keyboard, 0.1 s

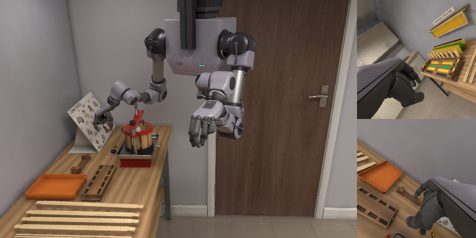R -396 581 1411, 3 100 -4, -100 4 8, 31, tips 15 15 125, 23 78 126, 5 43 74, -11 40 66, -27 38 59. L 53 405 848, -11 95 -28, 54 29 79, 22, tips 15 -28 124, 22 -66 126, 5 -65 125, -11 -40 66, -27 -37 60. Base. Camera 815, -1 36 93, 100 3 0

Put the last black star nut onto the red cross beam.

R> d5 f2 w3 i2 q5 l1 L> x1
